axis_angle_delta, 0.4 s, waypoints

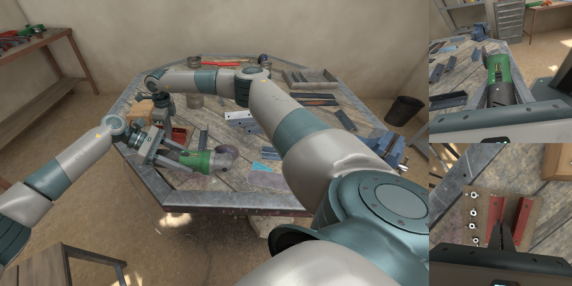R 740 -290 32, 0 0 -100, 69 -72 0, 3. L 497 -248 105, -60 -62 -51, -72 70 0, 60. Base. Head -39 44. Camera 123 -54 600, 56 -45 -70, -62 -78 0

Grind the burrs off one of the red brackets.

right position: -1.9 -2.3 6.0; rotation: -0.05 -0.05 -1.00 9.8; gripper: 0.0
left position: 0.0 0.0 0.4; rotation: -0.97 -0.24 0.08 0.5; gripper: 5.0
base: 0.0 0.0 0.0
